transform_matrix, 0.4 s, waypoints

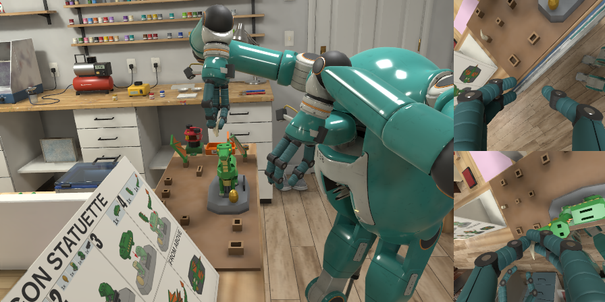R 440 -88 1132, 24 25 -94, -71 -62 -34, 0, tips 0 -6 145, 12 4 145, -12 13 147. L 372 103 1041, 35 -14 -93, -92 -21 -32, 36, tips 0 27 145, 12 -26 147, -12 -26 147. Base. Camera 776 667 1372, -41 -84 -36, -89 45 -5
right matrix: 0.665 -0.709 0.235 0.440 -0.747 -0.617 0.249 -0.088 -0.032 -0.341 -0.939 1.132; gripper: 0.000; thumb: 0.000 -0.006 0.145; index: 0.012 0.004 0.145; middle: -0.012 0.013 0.147
left matrix: 0.153 -0.924 0.350 0.372 -0.967 -0.213 -0.139 0.103 0.203 -0.317 -0.926 1.041; gripper: 0.036; thumb: 0.000 0.027 0.145; index: 0.012 -0.026 0.147; middle: -0.012 -0.026 0.147
base: 0.000 0.000 0.000

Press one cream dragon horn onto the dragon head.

right matrix: 0.892 -0.425 0.152 0.419 -0.451 -0.827 0.334 -0.100 -0.016 -0.367 -0.930 1.135; thumb: 0.000 -0.002 0.143; index: 0.012 0.003 0.144; middle: -0.012 0.006 0.145
left matrix: 0.154 -0.924 0.350 0.372 -0.967 -0.213 -0.138 0.103 0.202 -0.318 -0.926 1.041; thumb: 0.000 0.027 0.146
